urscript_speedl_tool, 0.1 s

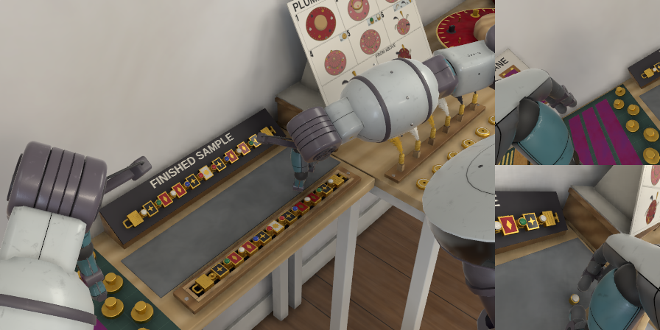R 82 885 999, -10 99 3, 27 0 96, 11, tips 24 35 133, 26 81 135, 9 54 92. L -280 610 531, 0 100 0, 73 0 -69, 119, tips 22 14 152, 30 -130 154, 6 -130 154. Base. Camera 1689, -3 64 76, 100 5 0

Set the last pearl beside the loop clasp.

speedl(in_tool([0.003, 0.032, 0.055, 0.00, 0.00, 0.00]), a=5) # right
rq_move(230) # right
set_thumb([0.000, 0.000, 0.000]) # right
set_index([0.000, 0.000, 0.000]) # right
set_middle([0.000, 0.000, 0.000]) # right
speedl(in_tool([0.000, 0.000, 0.000, 0.00, 0.00, 0.00]), a=5) # left
rq_move(0) # left
set_thumb([0.000, 0.000, 0.000]) # left
set_index([0.000, 0.000, 0.000]) # left
set_middle([0.000, 0.000, 0.000]) # left
set_base([0.000, 0.000, 0.00])
